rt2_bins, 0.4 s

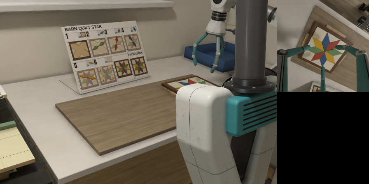R 575 -497 927, 3 1 -100, -3 100 1, 95, tips 0 -54 199, 47 27 200, -47 28 200. Base. Camera -221 447 1316, 74 -53 -41, -56 -83 7

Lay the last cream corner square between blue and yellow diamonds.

1 128 128 128 128 128 128 116 128 128 128 128 128 128 128 128 128 128 128 128
